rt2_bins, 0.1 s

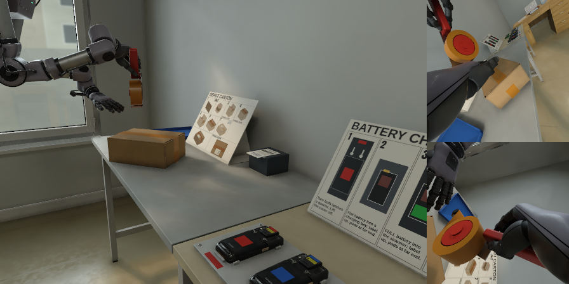R 458 -33 379, 67 12 -73, 7 97 23, 16, tips 18 27 124, 22 59 125, 5 58 124, -11 49 116, -26 35 100. L 314 93 157, 17 -21 -96, -58 77 -27, 30, tips 56 -104 75, 30 -143 98, 5 -153 102, -20 -145 97, -44 -123 85. Base. Camera 349 -1405 434, 31 91 -26, 95 -32 1

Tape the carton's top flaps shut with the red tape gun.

0 128 128 128 128 128 128 252 128 128 128 128 128 128 128 128 128 128 128 128 128 128 128 128 128 128 128 128 128 177 128 128 128 128 126 127 128 128 128 128 128 128 128 128 128 131 152 115
